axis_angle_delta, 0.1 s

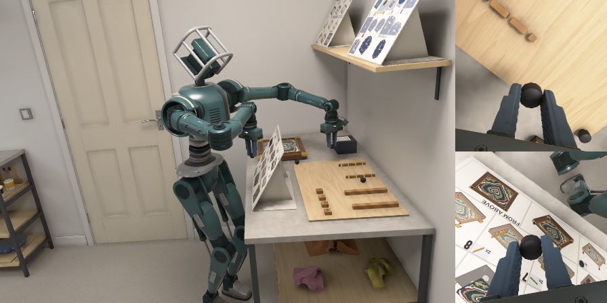R 300 -50 212, 0 0 -100, -96 26 0, 23. L 542 393 123, 0 1 -100, -58 -82 -1, 23. Base. Camera 1041 -1410 770, -51 79 -33, 86 51 -11

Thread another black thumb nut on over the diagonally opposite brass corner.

right position: -0.1 0.0 0.0; rotation: -0.67 -0.74 -0.07 0.1; gripper: 1.4
left position: -0.1 0.0 0.0; rotation: -0.80 -0.59 -0.07 0.1; gripper: 1.3
base: -1.4 2.4 3.2
